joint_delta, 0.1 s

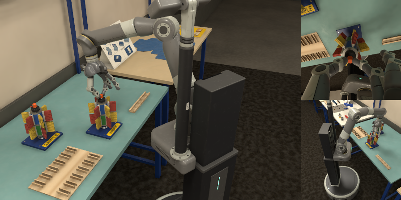R joints -7 18 32 93 -35 99 83, 449 270 228, -20 -6 -98, 28 -96 0, 12, tips 0 -21 176, 30 94 177, 0 14 176, -30 94 177. Torso joints 689. Base. Camera -800 832 986, 70 -49 -51, -58 -82 -1

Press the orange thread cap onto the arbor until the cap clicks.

R500498500501501500500503t500498500i500500500m500502500r500500500
